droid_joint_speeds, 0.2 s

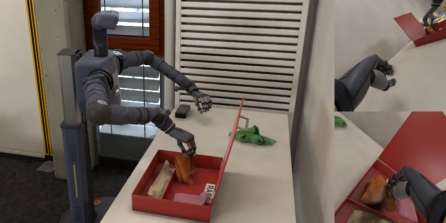R joints 103 78 -123 129 28 -59 85, 492 -340 921, 18 -4 -98, 96 -19 19, 0, tips 15 38 124, 20 53 125, 4 52 125, -12 48 122, -27 88 110. L joints 74 64 -101 90 3 29 75, 572 218 903, 25 -53 -81, -50 64 -58, 18, tips 15 -30 124, 21 -63 126, 4 -63 125, -12 -64 122, -28 -66 109. Torso joints 681. Base. Camera 482 -1882 1747, -5 92 -38, 100 6 0

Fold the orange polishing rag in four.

[-0.06, -0.14, 0.02, -0.25, 0.10, 0.15, -0.02, 1.00, 0.000, 0.000, 0.000, 0.000, 0.000, 0.000, 0.000, 0.000, 0.000, 0.000, 0.000, 0.000, 0.000, 0.000, 0.000, 0.00, 0.00, 0.00, 0.00, 0.00, 0.00, 0.00, 0.82, 0.000, 0.000, 0.000, 0.000, 0.000, 0.000, 0.000, 0.000, 0.000, 0.000, 0.000, 0.000, 0.000, 0.000, 0.000, 0.000, 0.000, 0.000, 0.00]
